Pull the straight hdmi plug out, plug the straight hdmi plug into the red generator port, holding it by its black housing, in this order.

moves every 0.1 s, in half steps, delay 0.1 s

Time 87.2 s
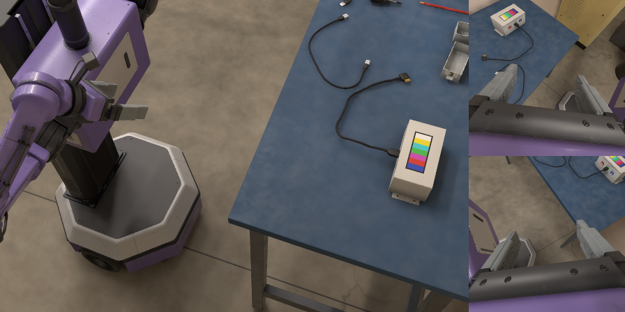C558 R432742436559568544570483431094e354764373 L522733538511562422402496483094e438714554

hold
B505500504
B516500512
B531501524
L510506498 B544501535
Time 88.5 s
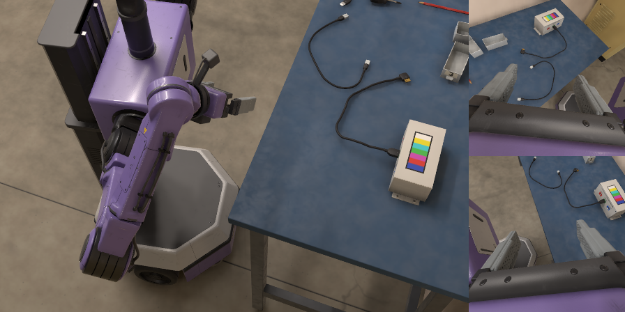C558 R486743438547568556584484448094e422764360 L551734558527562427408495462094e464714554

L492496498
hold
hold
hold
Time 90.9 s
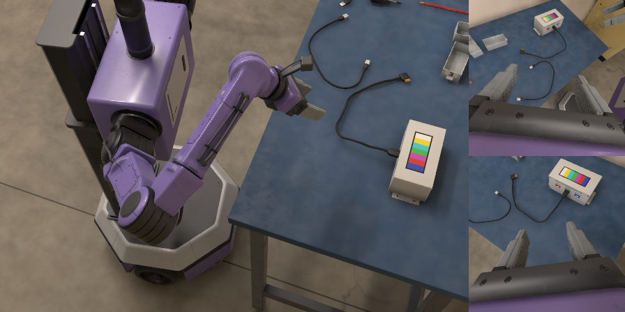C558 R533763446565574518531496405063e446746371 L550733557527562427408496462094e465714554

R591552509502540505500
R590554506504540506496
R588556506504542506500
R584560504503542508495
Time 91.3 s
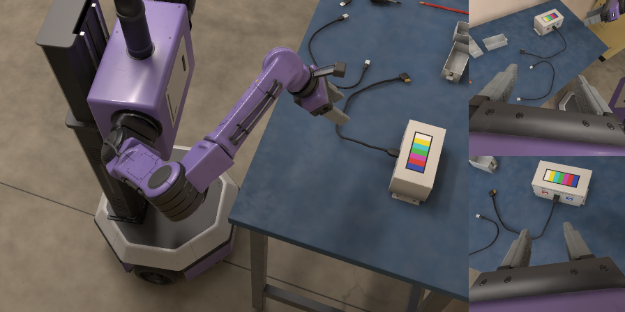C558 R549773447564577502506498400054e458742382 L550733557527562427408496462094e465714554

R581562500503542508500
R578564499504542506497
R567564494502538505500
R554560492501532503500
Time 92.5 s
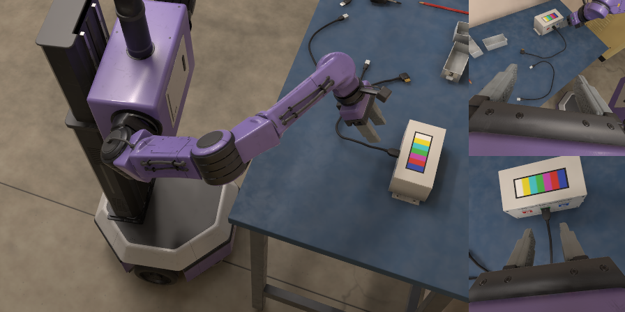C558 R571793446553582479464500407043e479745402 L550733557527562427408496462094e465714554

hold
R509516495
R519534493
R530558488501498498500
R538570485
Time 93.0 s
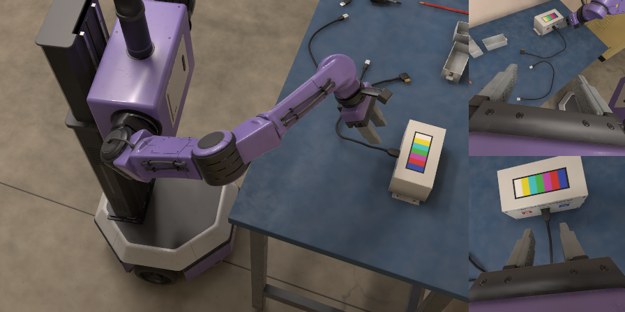C558 R573796446553582479464500407043e480747402 L550733558527562427408496462094e465714554

R541568484
R535558487
R527544490
R519532493
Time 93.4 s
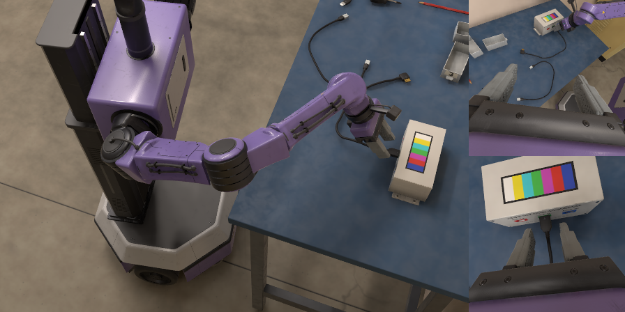C558 R580808443554582480464500407043e484753403 L550733557527562427408496462094e465714554

R513522495
R508512497
R505506498
hold
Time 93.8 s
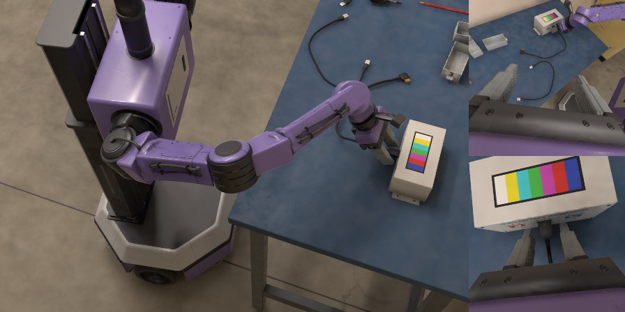C558 R582813442554582480464500407043e486756403 L550733557527562427408496462094e465714554

hold
hold
R500500500500500500460
R500500500500500500460
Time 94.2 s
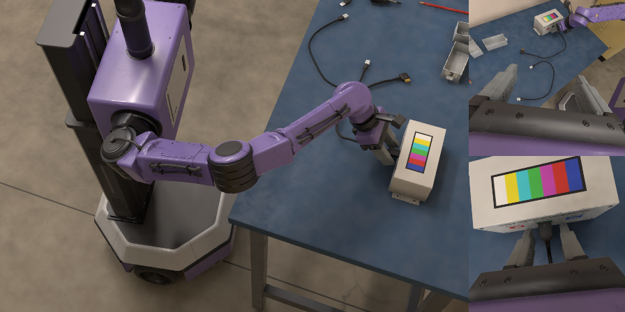C558 R583813442554582480464500407043e486757403 L550733557527562427408496462094e465714554

R500500500500500500475
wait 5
R492500503
R484500506
R476500509
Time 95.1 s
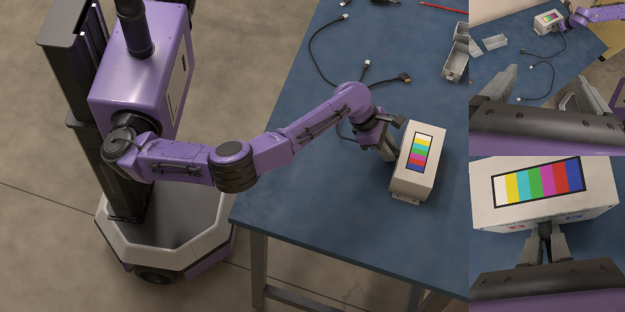C558 R583813442555581480465500406019e486757403 L550733557527562427408496462094e465714554

R471500511
R474500512
R487500514
R506500525
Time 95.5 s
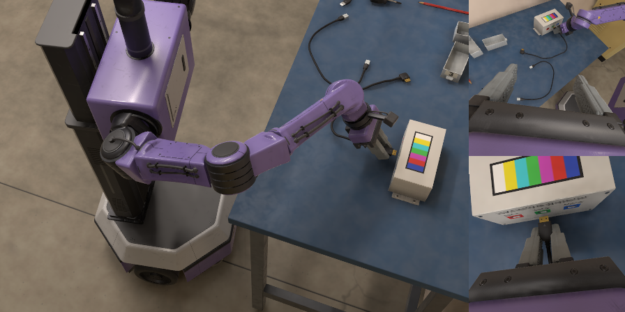C558 R579813443555581480464500407019e485755402 L549733557527562426408496462094e465714554

R515500538
R519500544
R519498544
R517500530
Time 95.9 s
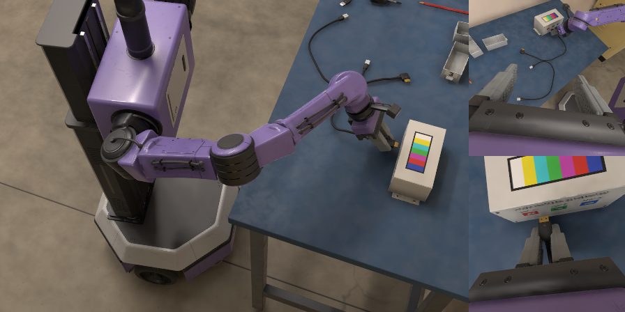C558 R581813449554582480464500407019e487756407 L550733557527562427408496462094e465714554

R512500517
hold
R501498503
hold
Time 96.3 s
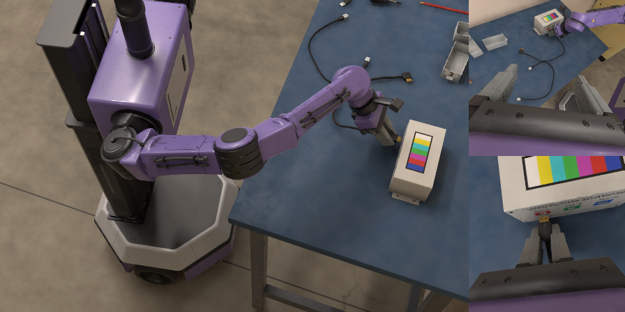C558 R583813453554582480464500407019e489757412 L550733557527562427408496462094e465714554

hold
hold
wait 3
R505500498
R508500497
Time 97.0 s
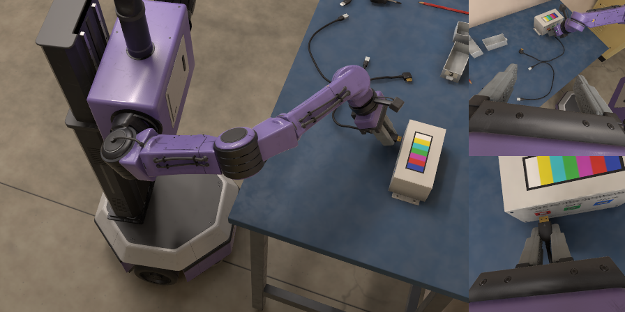C558 R583813453554581480465500407019e489757412 L550733557527562427408496462094e465714554

R511500496
R511500496
R513500495
R513500495
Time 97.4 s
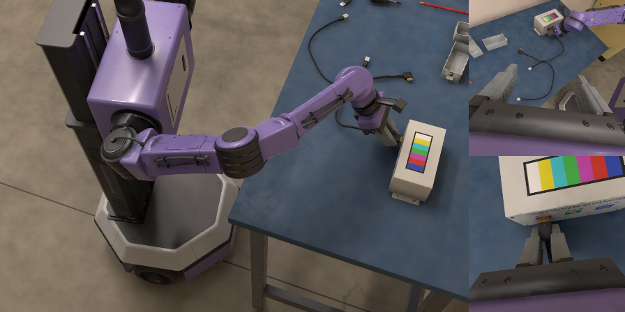C558 R585813453554582480464500407019e489758413 L550733557527562427408496462094e465714554

R516500494
R519500493
R522500490
R525500489
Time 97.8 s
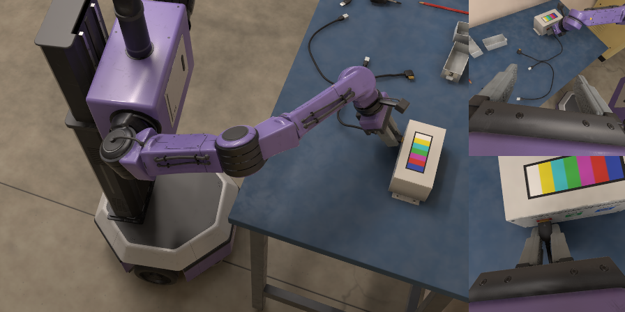C558 R586813452553582480464500407019e490759414 L549733558528562427408496462094e465714554

hold
hold
R514500493
R511500496
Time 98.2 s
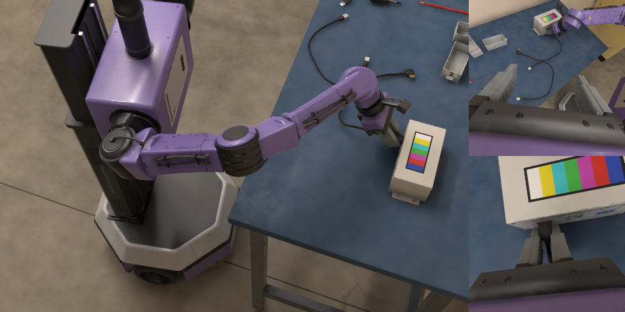C558 R587813452553582480464500407019e490759414 L549733558528562427408496462094e464714554

R505500498
R500500500
R497500501
hold
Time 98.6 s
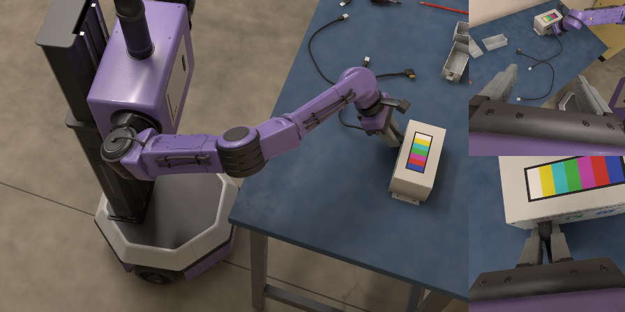C558 R587813452554582480464500407019e490759413 L550733557527562427408496462094e465714554

hold
R496500500
hold
R495500502
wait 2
R496500500
R498500499499500502525
hold
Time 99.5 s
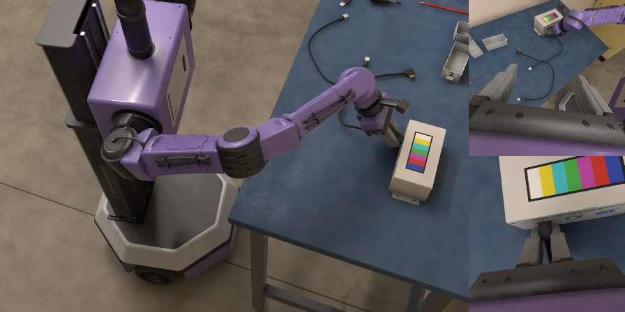C558 R587813452555581480465500406019e490758413 L550733557527562427408496462094e465714554

hold
hold
R500498500
R495486502
R489470506
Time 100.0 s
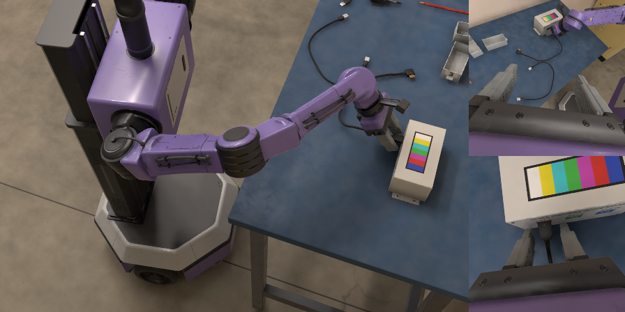C558 R587813452554582479465500406044e490759413 L550733557527562427408496462094e465714554

R476446509
R465428513
R455418516
R450418517
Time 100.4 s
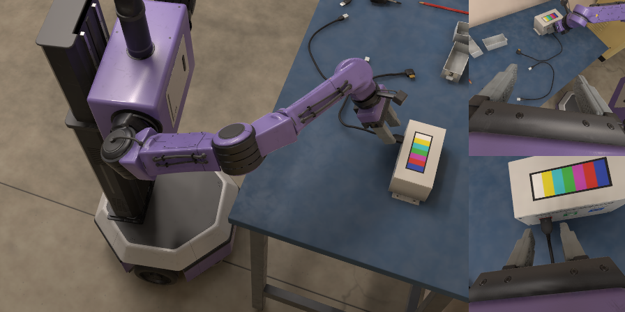C558 R583804453554581479465500406044e488754412 L550733557527562427408496462094e465714554

R452428517
R459438516
R468454512
R477468507
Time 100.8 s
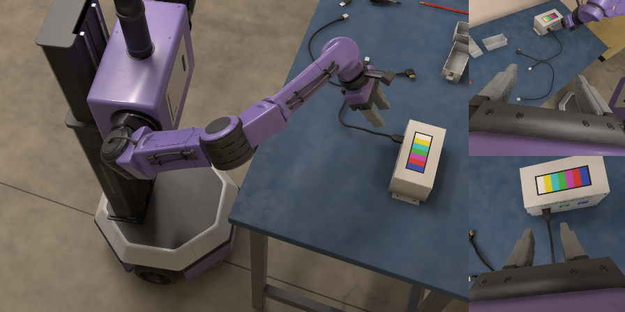C558 R574791457554581479465500406044e483745411 L550733557527562426408496462094e465714554

R488484503
hold
hold
hold
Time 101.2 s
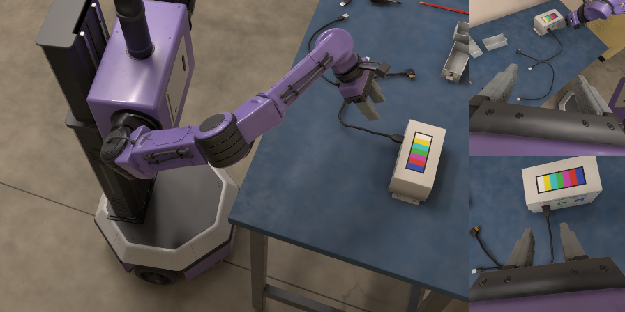C558 R571787458554581479465500406044e481743411 L550733557527562426408496462094e465714554

hold
hold
hold
hold
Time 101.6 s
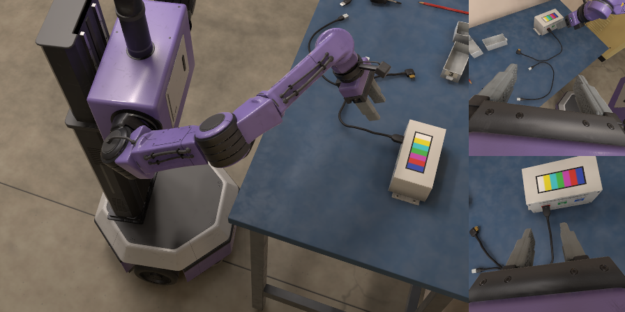C558 R571787458554582479465500406044e481743411 L550733557527562427408496462094e465714554

hold
hold
hold
hold
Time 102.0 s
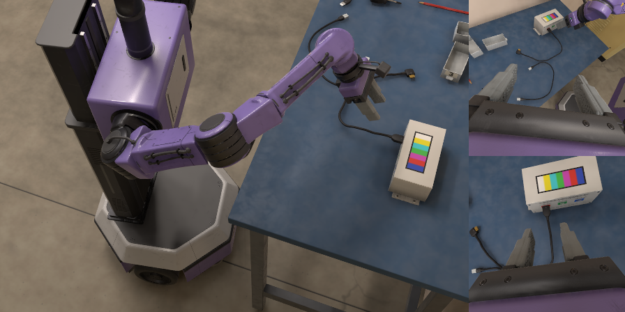C558 R571787458554582479465500406044e481743411 L550733557527562427408496462094e465714554

done
